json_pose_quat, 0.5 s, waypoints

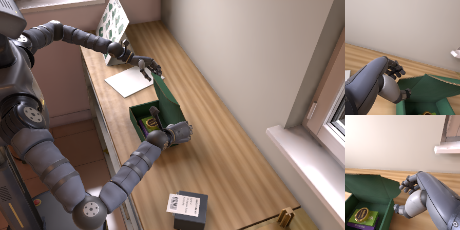R 586 -197 1023, 12 70 -71, 99 -7 10, 41, tips 15 19 124, 21 75 126, 4 74 125, -13 75 122, -28 77 109. L 623 165 1011, 21 -82 -53, -97 -25 0, 40, tips 15 -20 124, 21 -74 125, 4 -75 125, -12 -75 121, -27 -77 109. Base. Camera 208 -1020 1945, 29 67 -69, 93 -37 4
{"right": {"position": [0.586, -0.197, 1.023], "rotation": [0.225, -0.662, -0.644, -0.311], "gripper": 0.041, "thumb": [0.015, 0.019, 0.124], "index": [0.021, 0.075, 0.126], "middle": [0.004, 0.074, 0.125], "ring": [-0.013, 0.075, 0.122], "little": [-0.028, 0.077, 0.109]}, "left": {"position": [0.623, 0.165, 1.011], "rotation": [0.297, 0.691, -0.536, 0.383], "gripper": 0.040, "thumb": [0.015, -0.020, 0.124], "index": [0.021, -0.074, 0.125], "middle": [0.004, -0.075, 0.125], "ring": [-0.012, -0.075, 0.121], "little": [-0.027, -0.077, 0.109]}, "base": [0.000, 0.000, 0.000]}

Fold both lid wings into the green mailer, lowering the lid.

{"right": {"position": [0.630, -0.182, 1.023], "rotation": [0.300, -0.682, -0.558, -0.365], "gripper": 0.040, "thumb": [0.015, 0.018, 0.124], "little": [-0.028, 0.077, 0.110]}, "left": {"position": [0.623, 0.165, 1.012], "rotation": [0.297, 0.691, -0.535, 0.383], "gripper": 0.039, "thumb": [0.015, -0.019, 0.124], "middle": [0.004, -0.074, 0.125], "ring": [-0.012, -0.074, 0.121]}, "base": [0.000, 0.000, 0.001]}
